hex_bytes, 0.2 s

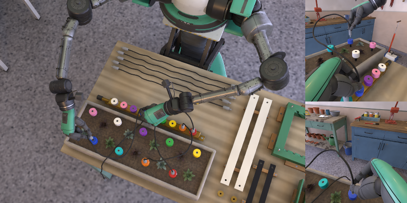R -338 1239 345, 51 83 -22, -39 0 -92, 0, tips 15 38 125, 16 53 126, 7 44 69, -10 41 61, -21 40 56. L -130 1323 474, -47 78 41, 74 10 66, 0, tips 16 -40 125, 16 -56 127, 6 -44 68, -10 -41 60, -22 -40 55. Base. Camera 1413, -6 93 36, 100 7 0

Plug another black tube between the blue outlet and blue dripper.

800800800800800800FFF8008008008008008008008008008008008008008008007FC803804800800800FF8800800800800800800800800800800800800800800800800800800
